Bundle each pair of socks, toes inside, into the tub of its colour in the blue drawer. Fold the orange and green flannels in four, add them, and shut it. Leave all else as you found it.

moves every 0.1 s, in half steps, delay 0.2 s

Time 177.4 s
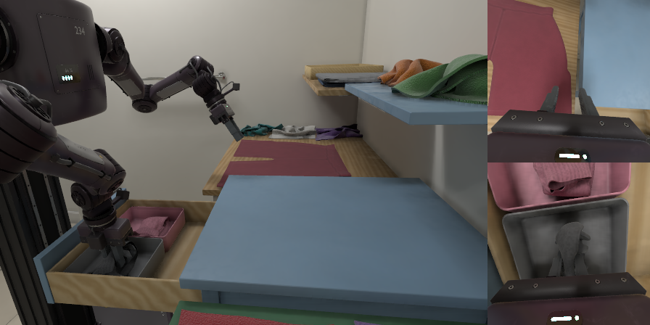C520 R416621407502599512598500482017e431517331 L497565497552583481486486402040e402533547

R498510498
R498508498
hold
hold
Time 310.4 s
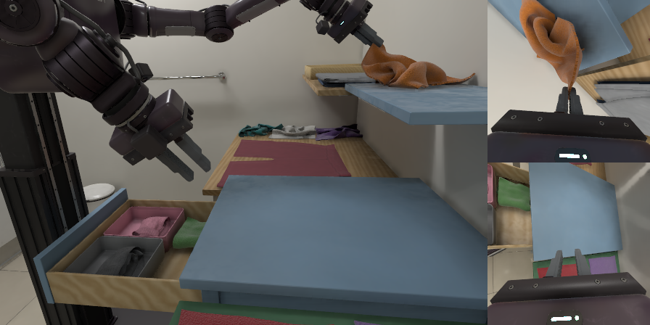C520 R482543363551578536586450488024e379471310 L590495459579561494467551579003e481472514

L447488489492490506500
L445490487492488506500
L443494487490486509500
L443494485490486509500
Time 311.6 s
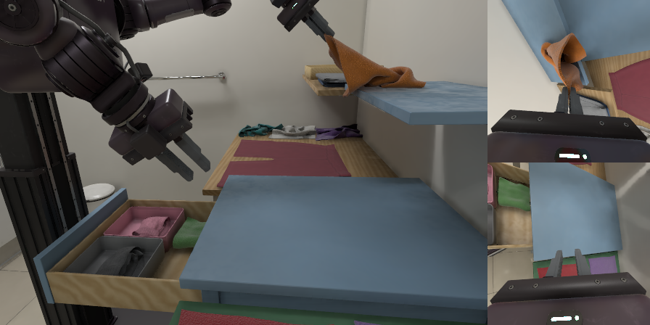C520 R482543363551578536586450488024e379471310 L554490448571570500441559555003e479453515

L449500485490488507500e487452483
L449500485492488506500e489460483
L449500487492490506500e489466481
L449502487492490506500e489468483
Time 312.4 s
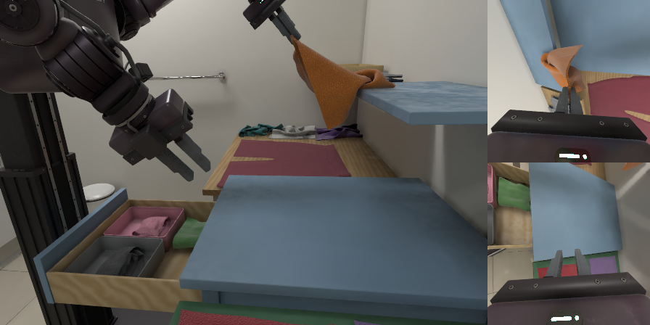C520 R482543363551578536586450488024e379471310 L533491441563577502428558537003e473432510

L457506488492490506500e487474483
L459506490492490504500e485476485
L464506492492490504500e485476485
L467504492492490506500e485476485
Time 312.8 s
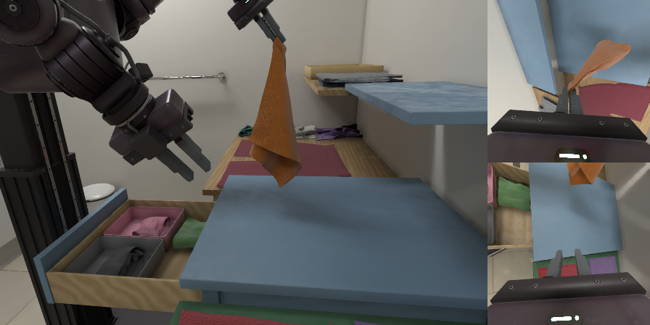C520 R482543363551578536586450488024e379471310 L523493437560580502423557528003e470427507

L470506494494492506500e485478487
L472508494494494504500e487482489
L474510495496496502500e491486488
L474512495496496502500e493490488
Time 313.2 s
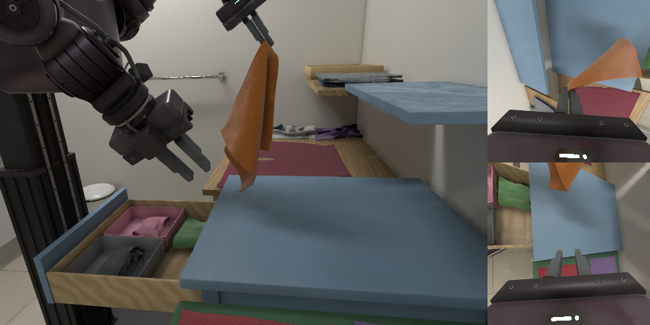C520 R482543363551578536586450488024e379471310 L516494435557582502419555520003e466421504

L476512497496496502500e495492488
L478512497496496502500e495494488
L480514497496496502500e495494488
L482514497496496502500e495494488
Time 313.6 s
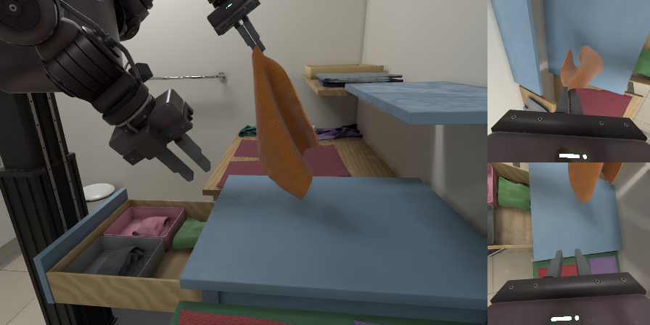C520 R482543363551578536586450488024e379471310 L511497433555583502418554516003e464418502

L484512499496496502500e495494488
L488510501498496502500e495494490
L492508502498498502500e495494490
Le496496494
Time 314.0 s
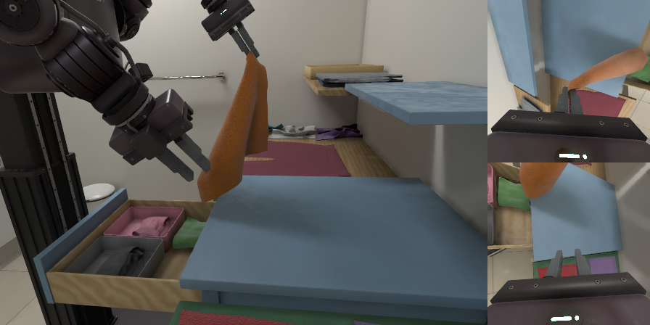C520 R482543363551578536586450488024e379471310 L508500432554584501416553512003e463416500

hold
L496498502
hold
hold
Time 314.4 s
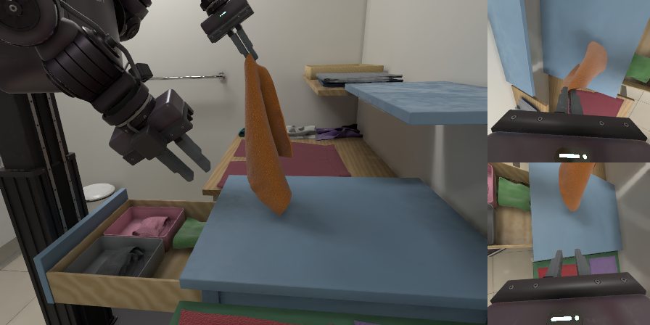C520 R482543363551578536586450488024e379471310 L508501433553585501416553512003e461415500

hold
hold
hold
hold
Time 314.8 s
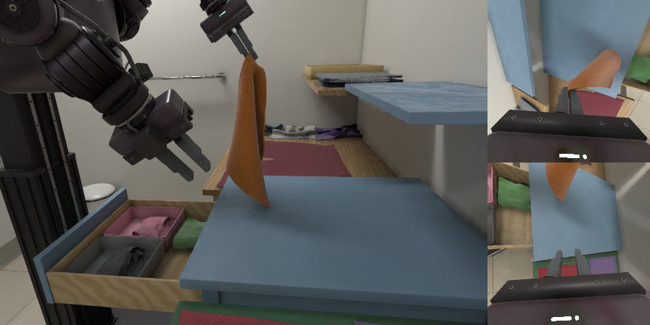C520 R482543363551578536586450488024e379471310 L507501432553585501416553512003e461415500

hold
hold
hold
hold
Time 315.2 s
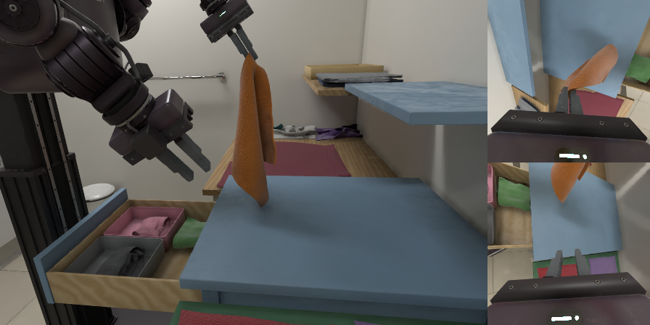C520 R482543363551578536586450488024e379471310 L507501432553585501416553512003e461415500

hold
hold
hold
hold
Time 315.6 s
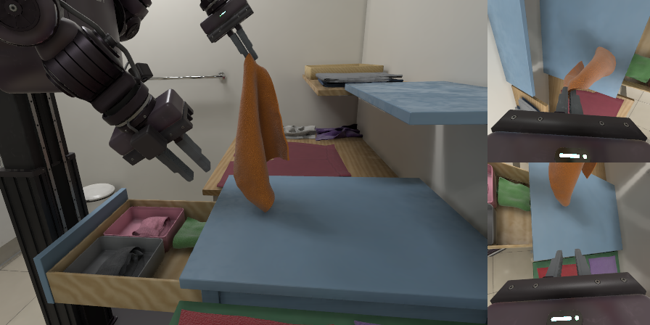C520 R482543363551578536586450488024e379471310 L507501432553585501416553512003e461415500

hold
hold
hold
hold
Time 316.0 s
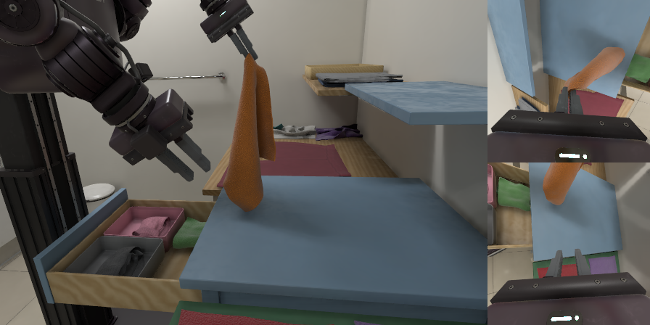C520 R482543363551578536586450488024e379471310 L507501432553585501416553512003e461415500

hold
hold
hold
hold
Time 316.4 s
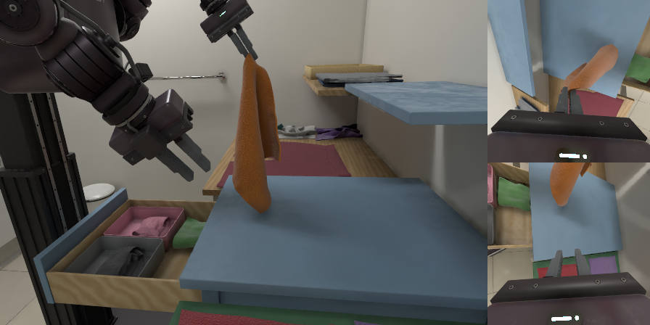C520 R482543363551578536586450488024e379471310 L507501432553585501416553512003e461415500

hold
hold
hold
hold
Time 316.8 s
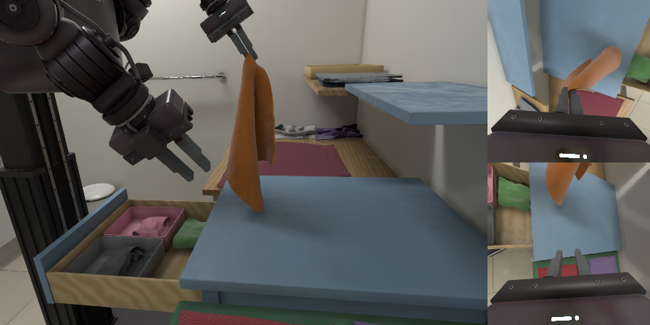C520 R482543363551578536586450488024e379471310 L507501432553585501416553512003e461415500

hold
hold
hold
hold
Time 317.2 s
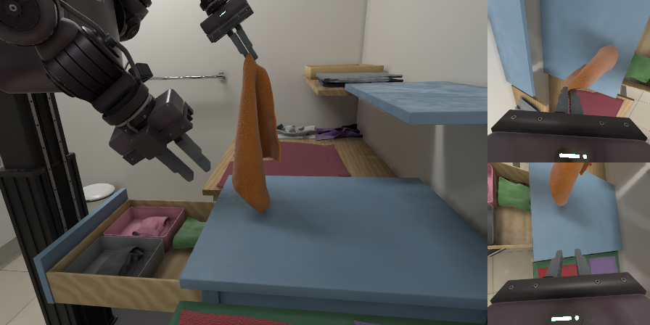C520 R482543363551578536586450488024e379471310 L507501432553585501416553512003e461415500

hold
hold
hold
hold
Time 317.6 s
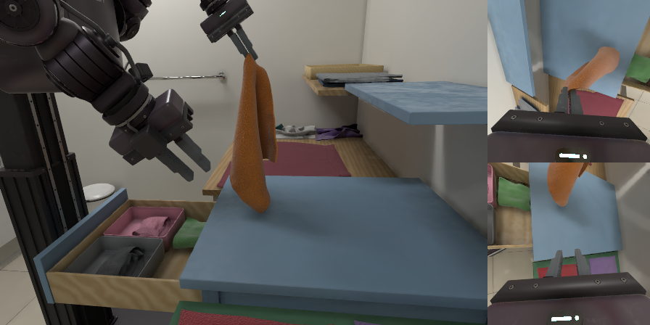C520 R482543363551578536586450488024e379471310 L507501432553585501416553512003e461415500

hold
hold
hold
hold
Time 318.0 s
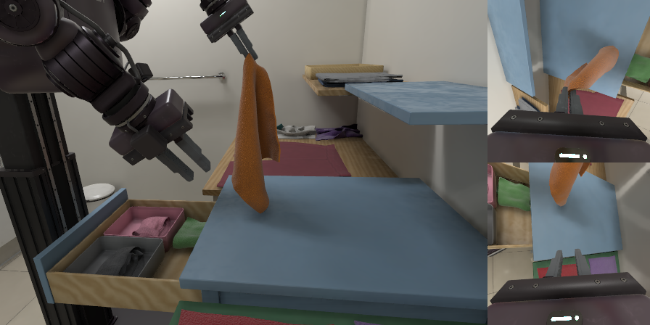C520 R482543363551578536586450488024e379471310 L507501432553585501416553512003e461415500

hold
hold
hold
hold
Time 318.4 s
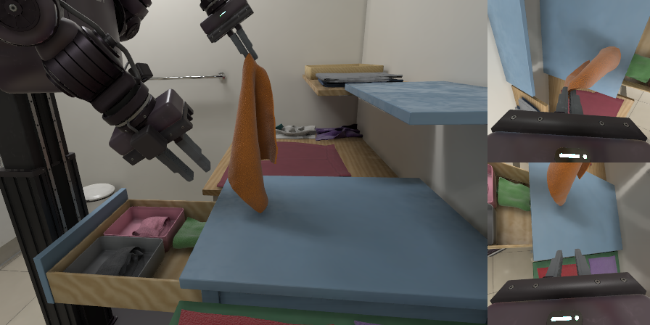C520 R482543363551578536586450488024e379471310 L507501432553585501416553512003e461415500

hold
hold
hold
hold
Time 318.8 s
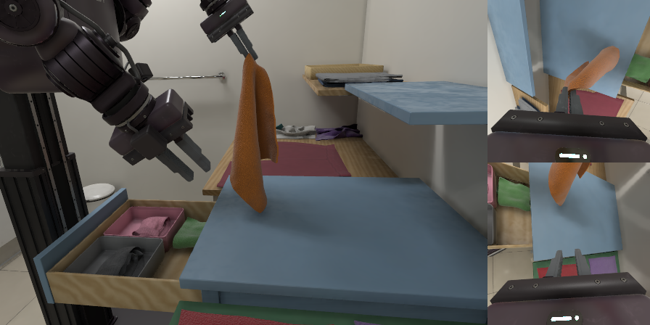C520 R482543363551578536586450488024e379471310 L507501432553585501416553512003e461415500

hold
hold
hold
hold
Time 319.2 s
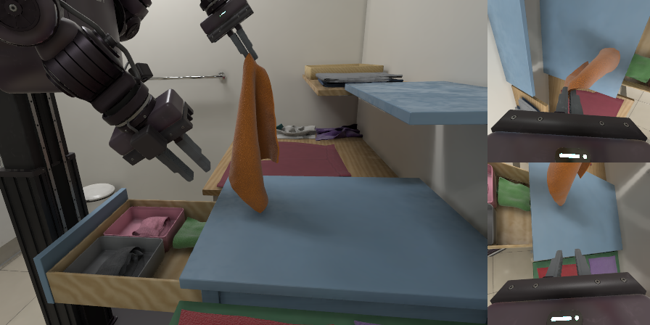C520 R482543363551578536586450488024e379471310 L507501432553585501416553512003e461415500

hold
hold
hold
hold
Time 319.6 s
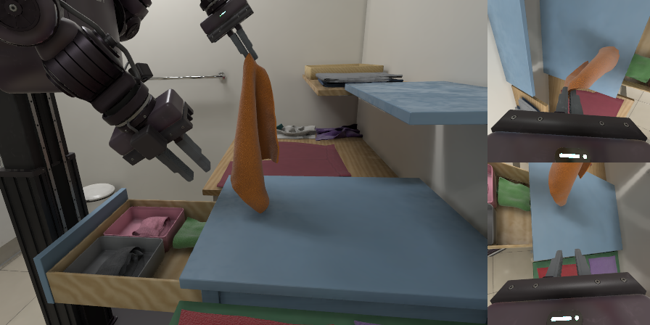C520 R482543363551578536586450488024e379471310 L507501432553585501416553512003e461415500

hold
hold
hold
hold
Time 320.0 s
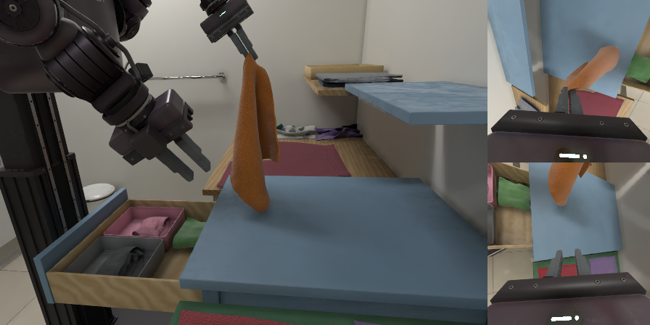C520 R482543363551578536586450488024e379471310 L507501432553585501416553512003e461415500

hold
hold
hold
hold
hold
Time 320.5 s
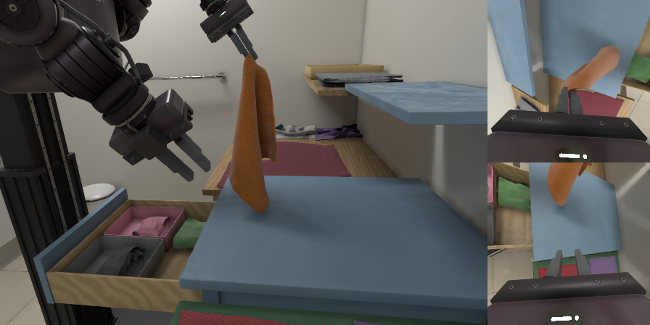C520 R482543363551578536586450488024e379471310 L507501432553585501416553512003e461415500

hold
hold
hold
hold
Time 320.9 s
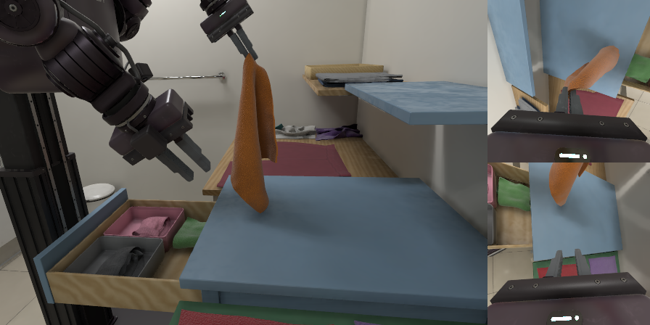C520 R482543363551578536586450488024e379471310 L507501432553585501416553512003e461415500

hold
hold
hold
hold
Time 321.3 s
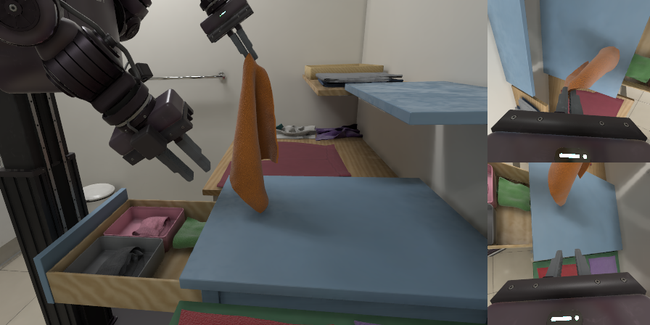C520 R482543363551578536586450488024e379471310 L507501432553585501416553512003e461415500

hold
hold
R498498506502502500532 L500498504498496500500
R497498512504502500500 L500498504498492502500e493492488
R495498522506504500500 L502498506498488504500e487486483
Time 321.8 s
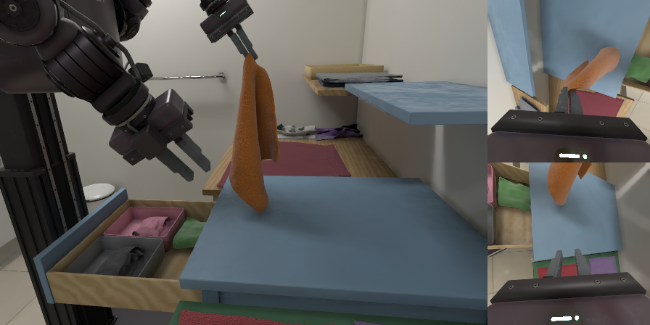C520 R482543363551578536586450488024e379471310 L508501432553585501416553511003e461415500

R494498528510506497500 L505498510496484504500
R494500532512508497500 L505498510496480506500
R494502534512508499500 L505498512496480508500
R494500534512508499500 L505498510496480506500e501502488
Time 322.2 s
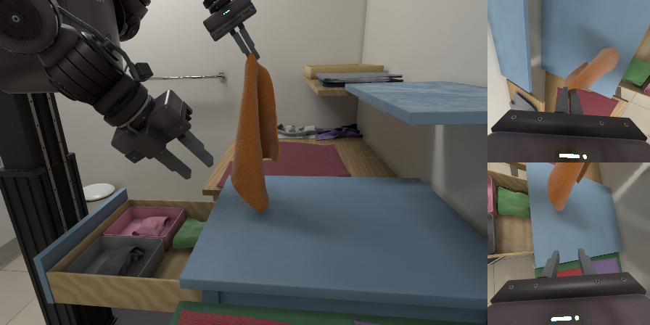C520 R481543367553575539585450482044e379471310 L509501433550586505414550501003e460414498

R494500532514508499500 L507498510496480506500e493494482
R494500532514508499500 L505496510496480506500e491490480
R494500532512508497500 L505496510496480506500e497496486
R494500532512508497500 L505498510496480506500e503504490
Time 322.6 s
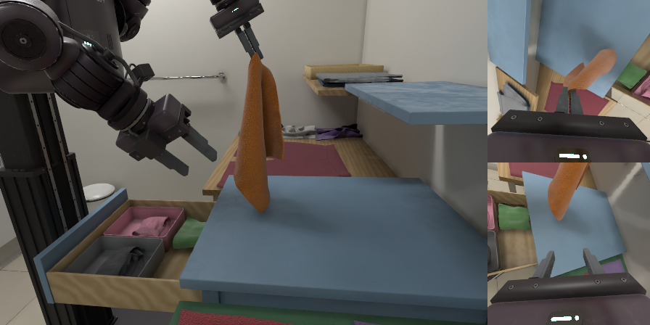C520 R481543375556571543583452471056e379471310 L511501435544589510412545487003e460414495

R494500534512508499500 L507498512496478506500e508508492
R494502534512508499500 L507498512496478506500e508508492
R494500532512508497500 L505498510494480506500e507506490
R494500532512508497500 L505498510496480506500e499500488
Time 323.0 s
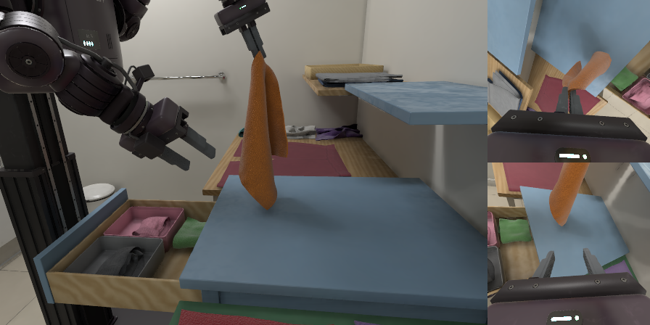C520 R480544382559567545580455462056e380471310 L512500437538591514413541472003e460413493

R494500532514508499500 L505498510496480506500e495496482
R494502532514508499500 L505498510496480506500e497500486
R494500532512508497500 L505498510494480506500e505506490
R494502532512508499500 L507500510496480506500
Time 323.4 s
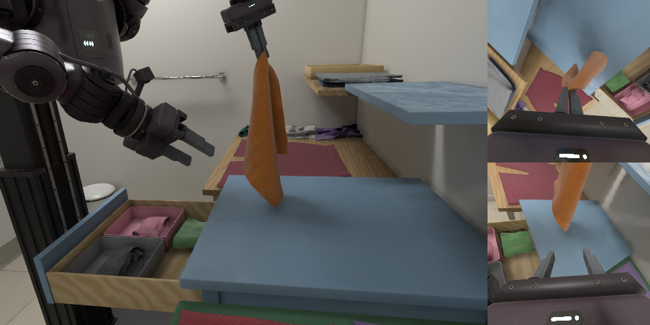C520 R479544388563561548577458452056e382471309 L514500438531594517417535457003e460413491

R494500534512508499500 L507498510496480506500
R494502532512508497500 L505498510496480506500
R494502532512508497500e530510498 L505498512496480506500e503504488
R494502532512508499500e532516500 L505500512496480506500e497498484
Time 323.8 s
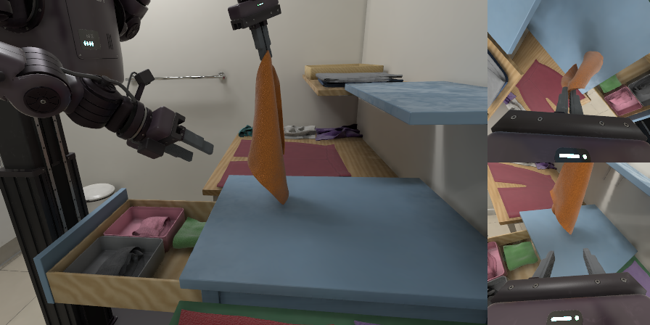C520 R478545395566556549574462444056e387471309 L516500440524595519423530444003e461415490

R494502534512508499500 L505500510494480506500e501502486
R498500532512510497500 L507498510494480506500
R498502532512508497500 L507500512496480506500
R498502534514508499500 L507500512496478506500
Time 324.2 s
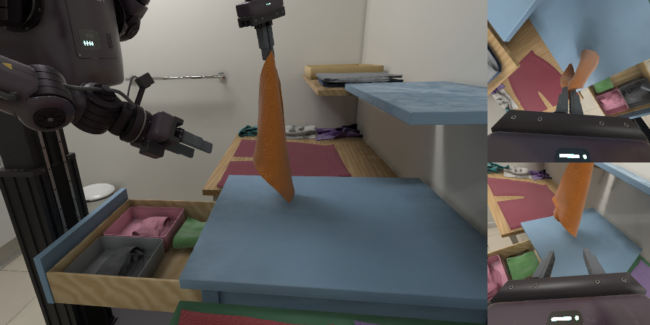C520 R477545402570551550569467436056e394474309 L517500442516597519431524432003e461415488

R500502534514508499500e535532508 L507500510496478506500
R500502534512508497500e535534510 L505498510496480506500e505508484
R500504532512508497500 L505498510496480506500e499502482
R502502534512508497500 L505498510496480506500e503506486
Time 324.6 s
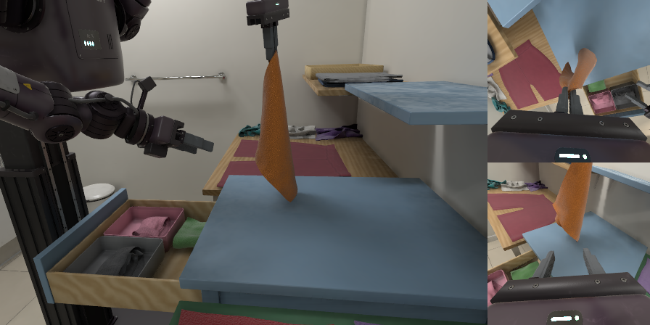C520 R478546409574545550565474428056e402480310 L519501444508598518442519421003e463417487

R502502534512508499500 L507500510494480506500e509512489
R502504534512508499500 L507500512494480506500
R504504534512508499500 L507500512496480506500
R504502534512510497500 L507500510496480506500
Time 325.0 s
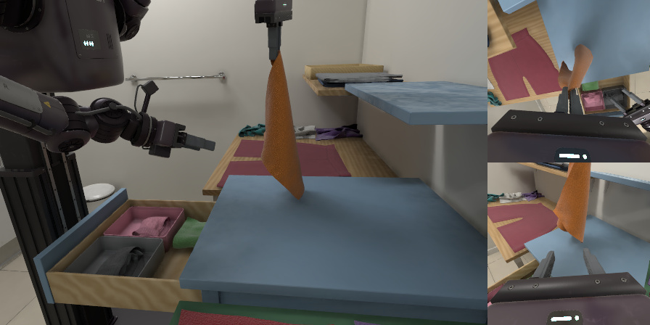C520 R478547416577540550560480422056e410487313 L521501445500599516453514413003e463418485

R504502534512510497500 L505500510496480506500e503506482
R504504534512508499500 L505498512496480506500
R504504534512508499500 L507498510496480506500
R506504534512508497500 L507500512496478506500
